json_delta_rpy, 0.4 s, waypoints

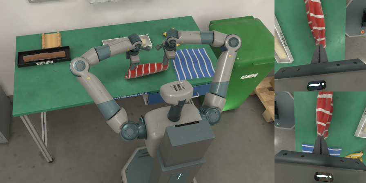R 512 -104 965, 14 0 -99, 99 0 14, 2. L 511 121 970, 14 0 -99, -99 0 -14, 3. Base. Camera -575 408 2195, 58 -18 -80, -23 -97 5

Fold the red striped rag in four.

{"right": {"position": {"x": 53.2, "y": -0.1, "z": 38.0}, "rotation": {"roll": -0.3, "pitch": -1.3, "yaw": 0.0}, "grip": 0.00}, "left": {"position": {"x": 52.9, "y": 0.6, "z": 37.6}, "rotation": {"roll": 0.0, "pitch": -1.2, "yaw": 0.0}, "grip": 0.03}, "base": {"forward": 0.1, "left": 0.2, "turn_left": 0.0}}
